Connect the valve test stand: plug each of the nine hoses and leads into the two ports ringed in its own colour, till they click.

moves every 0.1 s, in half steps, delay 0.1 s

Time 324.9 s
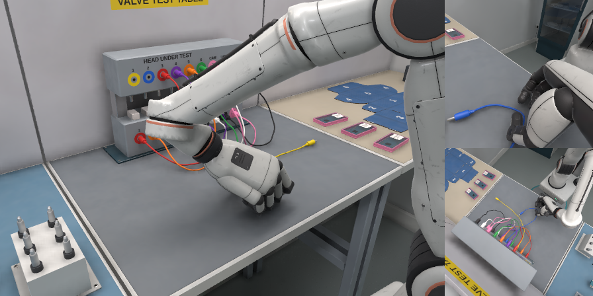C527 R520613417519587546592500462009t524545655i525589657m509562605r486557593l470555585e554508352

R501458514500498500500
R505458519500482500500
R512468527499464498500
R518482532499448498500
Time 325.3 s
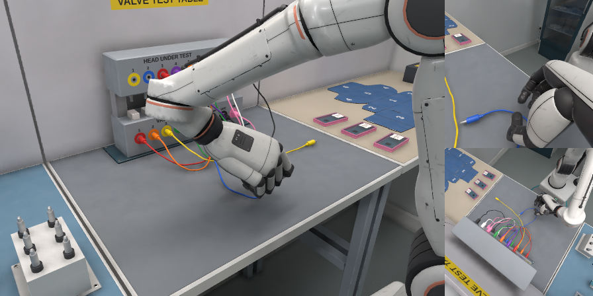C527 R520604421516587547594500467009t524545655i525589657m509562605r486557593l470555585e558507351

R525494536502442499500
R529502541503440500500
R527506542501442502500
R519512539501454502500
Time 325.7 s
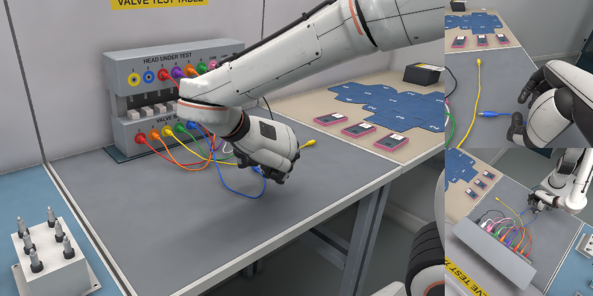C527 R524602430496587549600500509009t524545655i525589657m509562605r486557593l470555585e573504342

R511518532503468500500
R505516519502484499500
hold
R500502500
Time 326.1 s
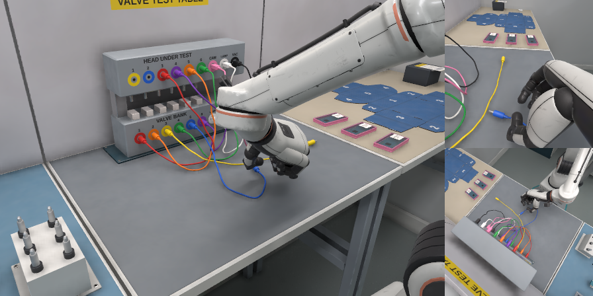C527 R526606436483587547594500534009t524545655i525589657m509562605r486557593l470555585e580503337

hold
hold
hold
R494506515
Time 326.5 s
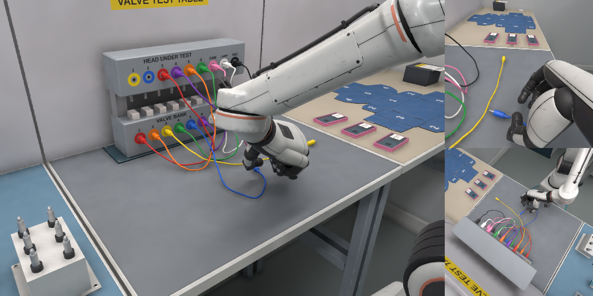C527 R526606436483587547594500534009t524545655i525589657m509562605r486557593l470555585e580503338

R486516530
R481524537500502500500
R481530537500504500500t500502500i500497500
R486532524t500505500i500494500
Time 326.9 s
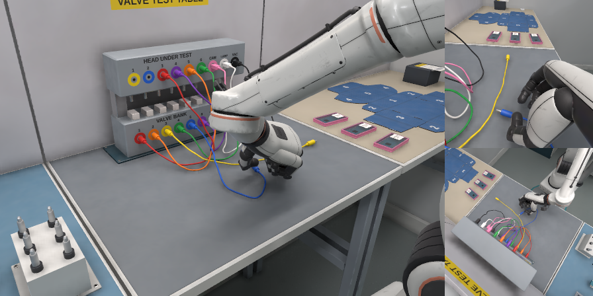C527 R523609442484587547594500533009t524545655i525589657m509562605r486557593l470555585e574504342

R496530511
R501522502501500502500t500503500i501494499
R503512497t500502500i501494499
R502506499t500502500
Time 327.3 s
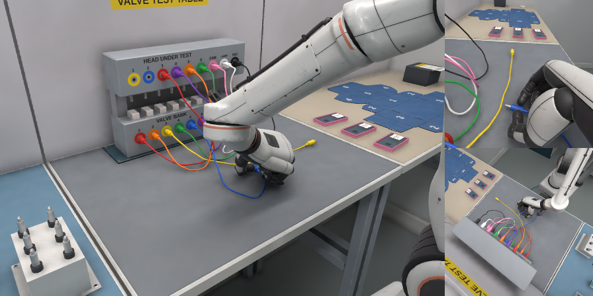C527 R521616446485587547595500531002t525550654i525583657m509562605r486557593l470555585e568505347

Rt499500499i500498499
Rt500505497i501494496m500500497r500500497l500501497
Rt501511495i502489494m500500495r500500496l501500496
R502502499t501512495i502489494r500500496l501501496
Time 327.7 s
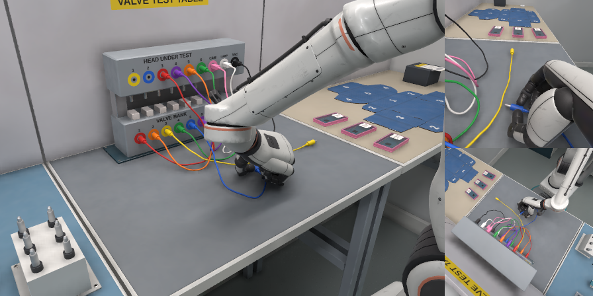C527 R521616445484587548595500531000t525550653i526581656m509562604r486557593l470556584e568505347

R502498499t501511497i502490496m500500495r500500496l501501496
R503492500t500510497i501491497m500500496r500500496
R503484500t500509497i501492496m500500496r500501496l500501497
R502476499t500505498i501495497m500500496r500501496l500501497
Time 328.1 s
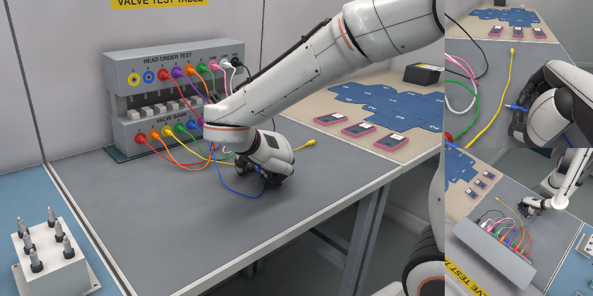C527 R521616445484587547595500531000t525552654i526579656m509562597r486557587l470557579e568505347

R502466499t500502499i500497498m500500496r500501496l500501497
R499458496m500500496r499501496l500501497
R486446480502498496500m500501496l500501497
R473434460505494491500r499502498
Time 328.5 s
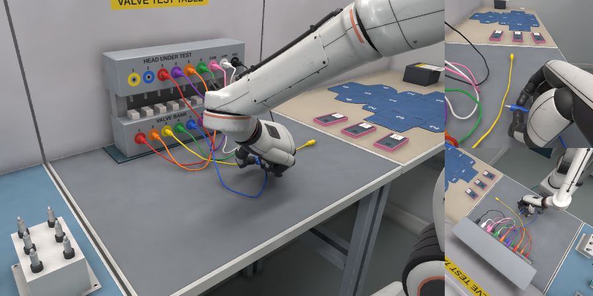C527 R521609445484587547595500532000t524551654i526580656m509562592r486558582l470558575e571504344

R454428442510492487500t501504498i501496498m500502498
R437426430510490484500t501505498r500502499
R422424434510488481500t501506498i501495498
R416424445510486481500i501494497
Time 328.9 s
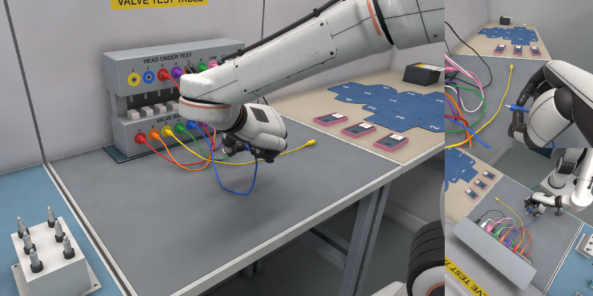C527 R512593433489585551592489537000t525551654i526580656m509564589r486560580l469559573e574503341

R411424467507486484500t501507497i501493496
R406420490503484485500
R408426521498484488500t501508497i501492497
R410432548496484493500
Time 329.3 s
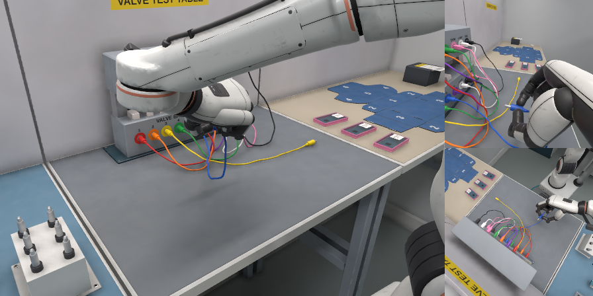C527 R492576425495583555586475545000t525551654i526580656m509564589r486561580l469559573e565505342

R416444574495484494500
R422458591493486495500
R429474600496488498500
R438484601499490498500
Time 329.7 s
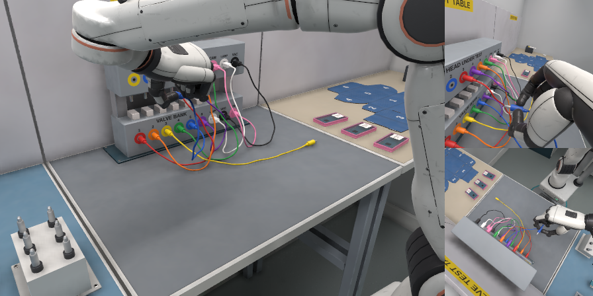C527 R474564439495587550579473555000t525551654i526579657m509564589r486561580l469559573e550509349

R451496585500492500500
R463504562
R478504536504496502500
R490500519
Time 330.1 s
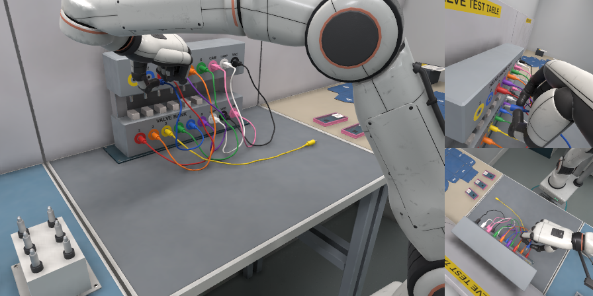C527 R462563457495588547576473559000t525551654i526579657m509564589r486561580l469559573e537517359

R496498508
R499500506t501506498i501494497
Rt501503499i501496499
R503498500501500502500i501496498
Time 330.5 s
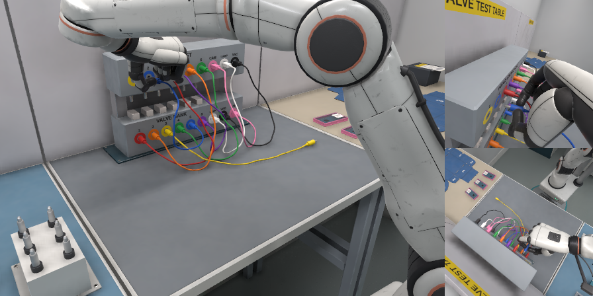C527 R460563460494587548575472560000t525551654i526579657m509564589r486561580l469559573e535518360

Rt501504498m500500501
hold
hold
R500500500504502505500
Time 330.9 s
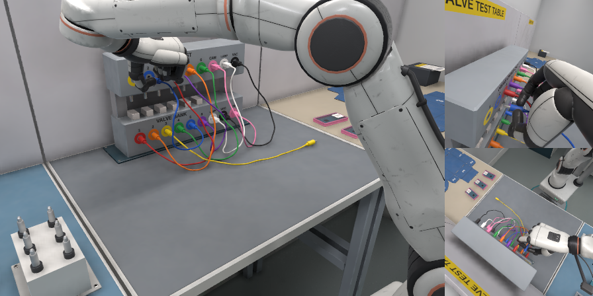C527 R460563460493587549575472560000t525551654i526580657m509564590r486561580l469559573e536518360

R500500503509506508500
R498500504512506508500
R497500505509504508500
R496498508507504505500
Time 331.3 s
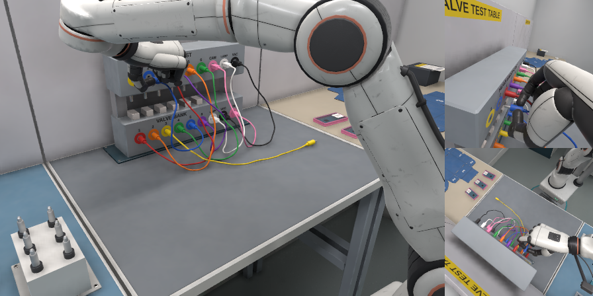C527 R459564461491584554578473556000t525551654i526580657m509564590r486561580l469559573e535518360

R496498508
R496500508501500502500
R498498507
R499496506
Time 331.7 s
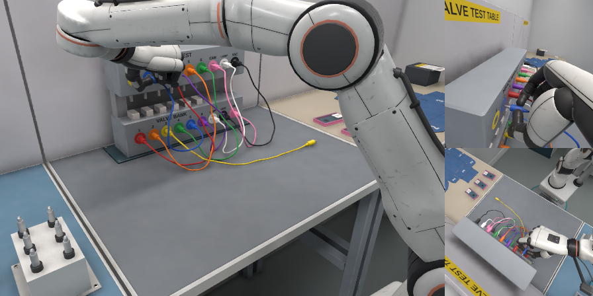C527 R457564463490582556580473554000t525551654i526580657m509564590r486561580l469559573e534520361

R498496504
R500498503
hold
Rt501505498
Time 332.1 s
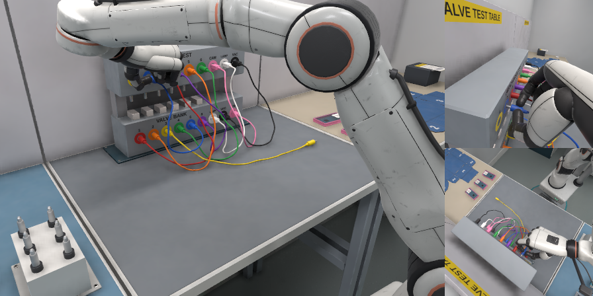C527 R457564464490582556580473554000t525551654i526579656m509564590r486561580l469559573e533520361

Rt501506498i501495498
R501498502t501508497i501493497
Rt502513494i502488494m500499501r500500501l501500501
R500498503t503519491i503483490
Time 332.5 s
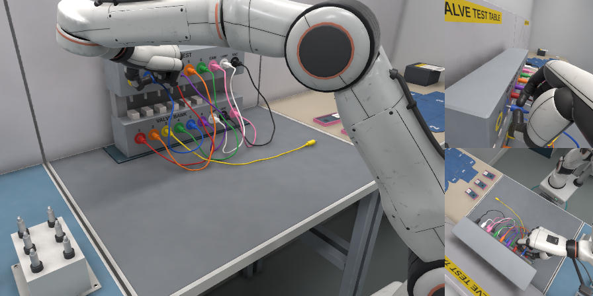C527 R457564464490582556580473554000t525551654i526579657m509564590r486561580l469559573e533520361

R499496506t504520490i504482489m500500499r499500500
R498496507i503480489r499501499l500500499
R497496505
R498498507i504481489r500501499
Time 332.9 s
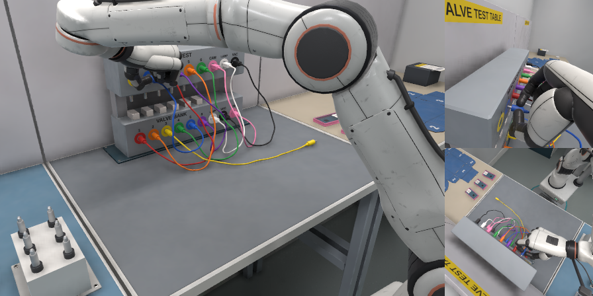C527 R456563465490582556580473554000t524552655i526579657m509564589r485561580l469559573e532521362

hold
R501498504
hold
hold
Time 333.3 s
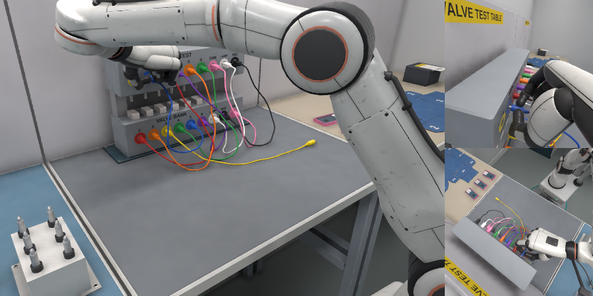C527 R456563465490582556580473554000t524552655i526579657m509564589r486561580l469559572e532521362

hold
R501498502t502510495i502490495
R502498499t499500500i500499500
Rt500499500i500501500
R503500497t500498500i500502500
Rt501498500i500503500
R506500495t500497500i499503500
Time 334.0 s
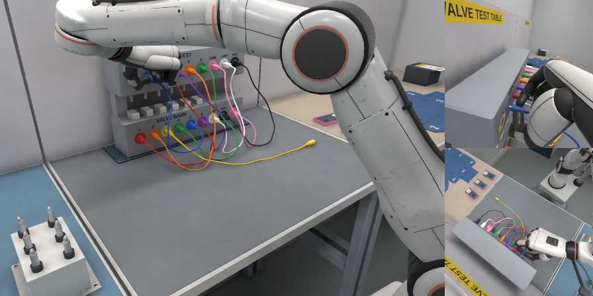C527 R456564465490582556580473554001t524550655i526581657m509564589r486561580l469559572e532521362

R513498487500496500500i499503500
R518498480501494502500t500505500i500496500m500498516r500496514l501496512
R519498479501494502500t501507500i501494500
R516502484500494500500
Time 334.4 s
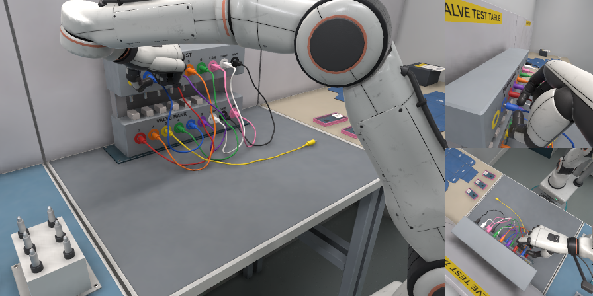C527 R458564462488581557578473556000t524551655i526581658m509561599r486558588l469556579e535518360

R511500491t500504500i501494499
Rt500503500
R500496500t500499500i501494499
R498494504t501504497i501495497m500500499r500500499l501501499
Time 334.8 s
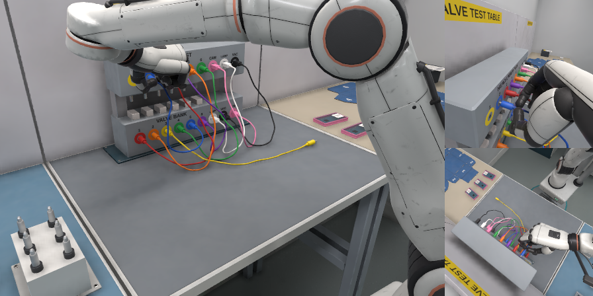C527 R459564461487582556577473558000t524555655i526577658m509562605r486557594l469555584e539516358

R495494507i501495497m500500498r500500498l501501498
R492496509t501505498m500500497r500500497
R490498513t501505498i501494497m500500497r500500497l500500498
R489498515t501506498m500500497r500501497l500500498
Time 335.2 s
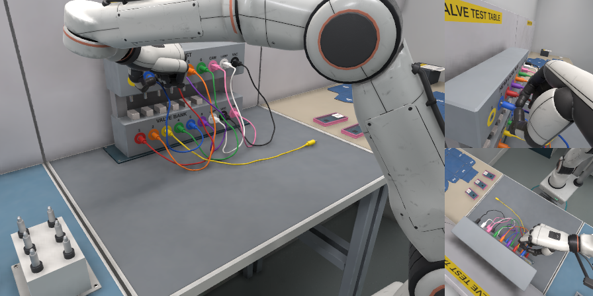C527 R458564461487582556578473557000t524556654i526576657m509562602r486557591l470556582e537517358

R489496515i501493497
R490496516
R491498515t502507497i502491496m500500498r500500498l501501499
hold
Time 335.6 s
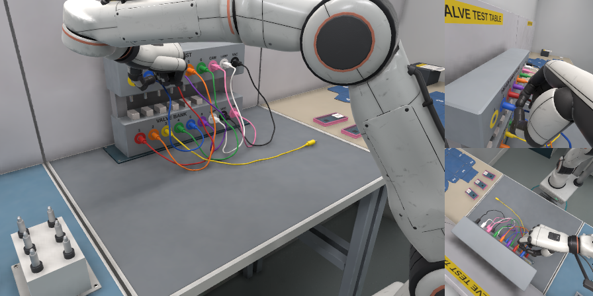C527 R458563462487582556578473557000t523556654i526576657m509562600r486558589l470556581e536518359

Rt502508496i502490495l500500498
hold
Rt502509496m500500499r500501499l500500499
R498498501t502504497i501495496m499500501r500500501l501500501
R503500497t501495500i499505499m499500503r500500503l501500502
R506500495t501489500i499512499m500498505r500499506l500500502
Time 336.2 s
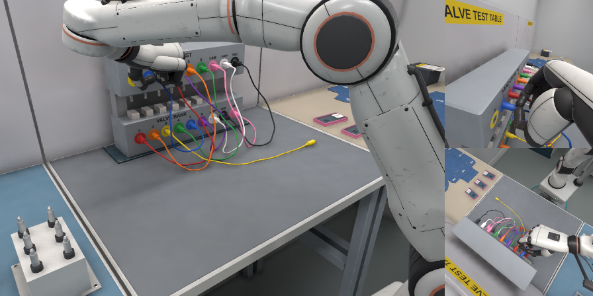C527 R458563462487581556577473557000t524556654i526576657m509562598r486558587l469557579e537517359

R508496491t500488501i498513501m500499505r500498504l500500502
R511488488i499508501m500500503r500500503l500500502
R514480486i500502500m500501502r500500502l500500502
R519468479l500500502
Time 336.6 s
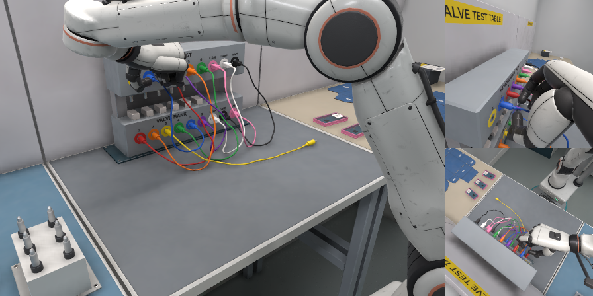C527 R458562461487582556577473558009t524545655i525589657m509561604r486557593l469556582e538516358

R524460472
R532452460t500501500l501499501
R546452455498502501500l501499501
R575474469493514501500
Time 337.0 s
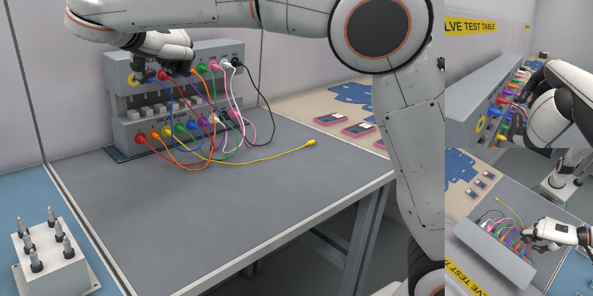C527 R463554454487582556577473558010t524544655i525589656m509561605r486557594l469556584e544512354

R604502494486526499500
R617522513480528498500
R622530519479528499500
R623534523479528499500
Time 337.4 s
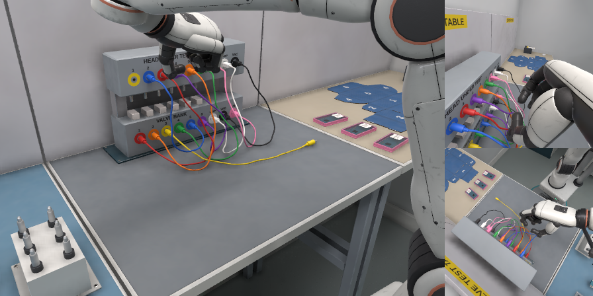C527 R483553451494586551585478549010t524545655i525589656m509561605r486557594l470555584e554508351

R620536523479528499500
R620540526480528501500
R618544527480528501500
R618546527483530501500
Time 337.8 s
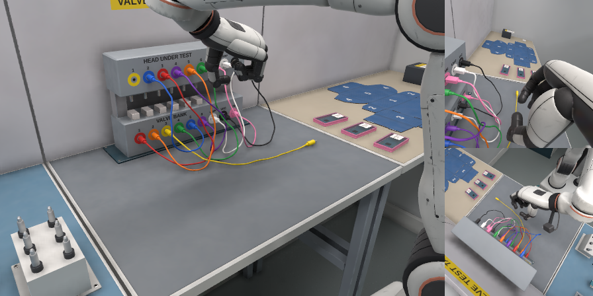C527 R509562456501593537593485534010t524545655i525589656m509561605r486557594l470555584e561506352

R615546527484530503500
R615550530485532504500
R614554531488532505500
R611558531494536505500
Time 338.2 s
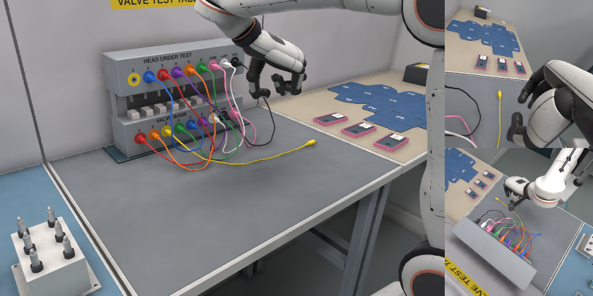C527 R534573461504597525599492514010t524545655i525589656m509561605r486557594l470555584e565506356

R605562530499540506500
R598572531508544504500
R584578529518548500500
R547578526529550494500
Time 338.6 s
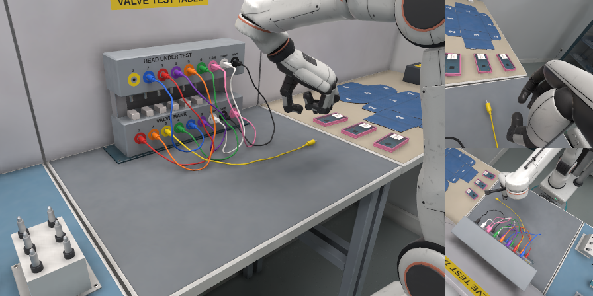C527 R557587468506597523599498485010t524545655i525589656m509561605r486557594l470555584e567508363

R509574521535548489500
R484562516531540487500
R475546510522528489500
R482526507512514495500
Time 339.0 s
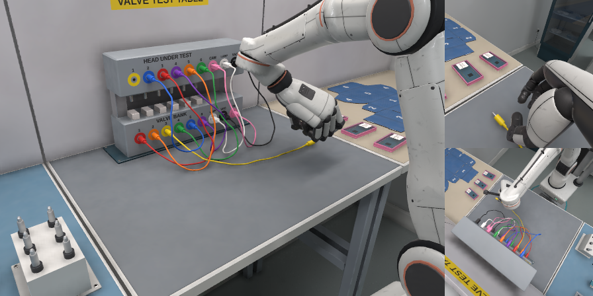C527 R563603474523589539587499451010t524545655i525589656m509561605r486557594l470555584e561513374

hold
hold
hold
R502500499
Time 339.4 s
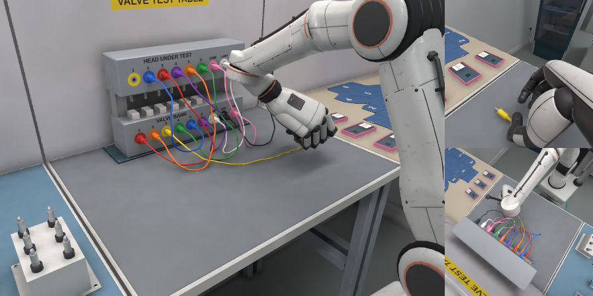C527 R561606475527586542584500445010t524545655i525589656m509561605r486557594l470555584e559516378

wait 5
R500498497
hold
hold
hold
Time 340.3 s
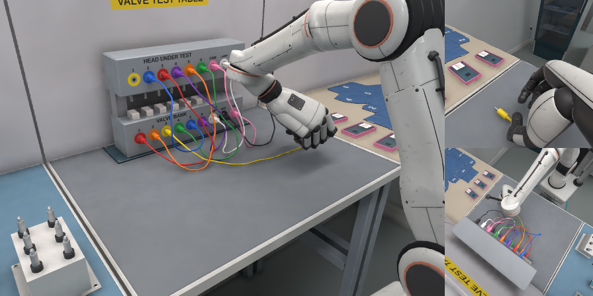C527 R560606475527587542584500446010t524545655i525589656m509561605r486557594l470555584e559515377

R509506511
R516514526
R520524533
R517530533t500502500i500497500
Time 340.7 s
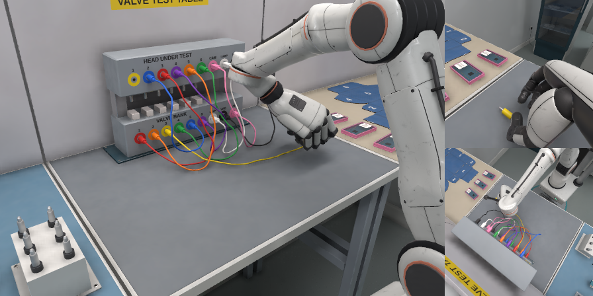C527 R562608479527587542584500446010t524545655i525589656m509561605r486557594l470555584e559517380

R511532520t500504500i500495500
R505528506t500504500
R502518499t500503500i500495500
R502510499t500503500i500495500
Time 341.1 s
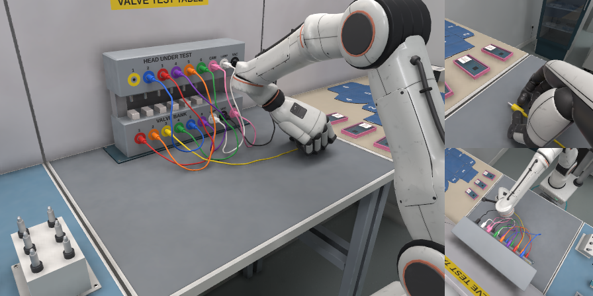C527 R564615483527587542584500445004t524548655i525585657m509561605r486557594l470555584e558520385

R502504499500500500500t500503500i501495500
Rt500501499i500498499r500500499
Rt501506497i502493496m500500497r500500496l500501497
Rt501512494i502489493m500499495l501501496
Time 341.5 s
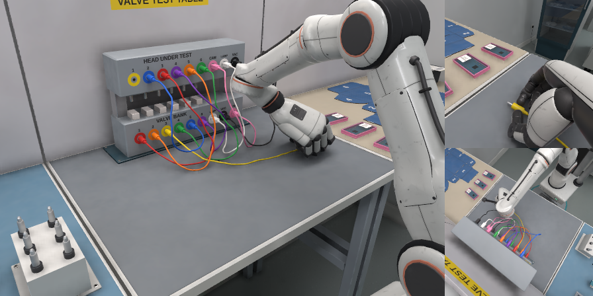C527 R564616483527587542584500446001t525550654i526582657m509561605r486557594l470555584e557520385

Rt501512494i502488493r500500496
Rt501513495i502488494m500500495r500500496l501501496
Rt502511496i502489495m500500495r500500496
R500496497t502510497i502490496m500500496r500501496l500501497
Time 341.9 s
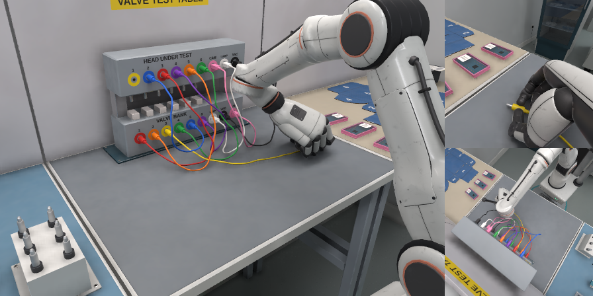C527 R564616483527587542584500445000t524552653i526579655m509561598r486557588l470557579e557520385

R500490497t502509497i502491496m500500496r500501496l500501497
R502482499t501507498i501493497m500500496r500501496l500501497
R502476499t501503499i500496498m500500496r499501496l500501497
R502466499t501502499i500498498m500501497r499501497l500501497
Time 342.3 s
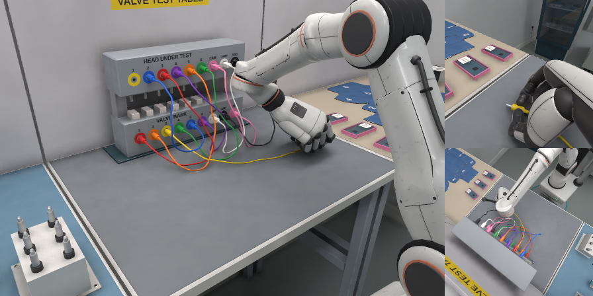C527 R564614483527587542584500446000t524552654i526580656m509561593r486558583l470558575e558520385

R502456496m500502498r499502498
R501440476498498501500
R501428450497496505500t500503499i500497499m500502499r500502499
R499418423495492507500t500504499i500496499r500502499
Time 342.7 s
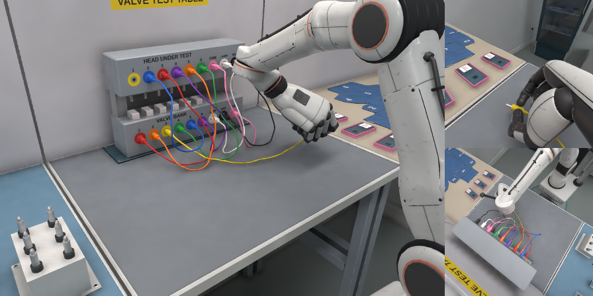C527 R564603479526587541585501447000t525551654i526580656m509563590r486559580l469559573e560517380

R495420403494490508500i501495499
R489424395490490510500t501506498i501495498
R485426391489488512500t501507497i501494497
R478430391489486509500
